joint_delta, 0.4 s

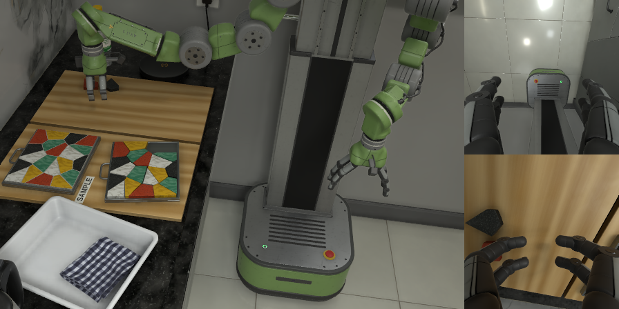R joints 82 23 35 53 124 144 24, 152 -719 59, 1 0 -100, 95 30 1, 40, tips 18 -28 131, 18 28 130, -18 28 130, -18 -28 130. L joints -22 -36 71 77 122 146 -127, 381 77 26, 0 0 -100, 0 -100 0, 126, tips 18 74 147, 18 -74 147, -18 -74 147, -18 74 147. Torso joints 706. Base. Camera 1402 -227 978, -75 -4 -66, -11 99 7

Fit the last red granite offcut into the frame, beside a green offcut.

R586651343458569402778500t500500500i500500500m500500500r500500500 L500500500500500500500500 B500500500
